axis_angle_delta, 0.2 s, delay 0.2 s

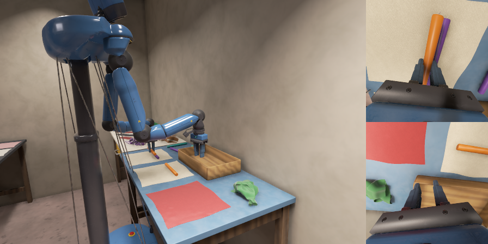R 469 -230 152, 0 0 -100, -35 94 0, 32. L 307 306 49, 1 0 -100, 100 4 0, 20. Base. Camera -22 -1254 541, 36 92 -17, 93 -37 -4

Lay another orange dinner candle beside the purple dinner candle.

right position: 0.0 0.0 0.0
left position: -1.2 0.3 -3.0; rotation: 0.71 0.70 -0.10 0.2; gripper: 1.7
base: 0.0 0.0 0.0
